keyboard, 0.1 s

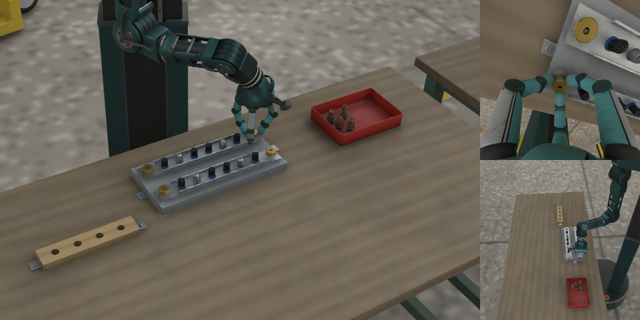R 75 1187 1593, -1 100 0, -92 0 -39, 25, tips 0 -21 152, 17 10 152, -18 10 152. Base. Camera 1229, 2 63 78, 100 -4 0

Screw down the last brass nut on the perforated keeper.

> q12 z2
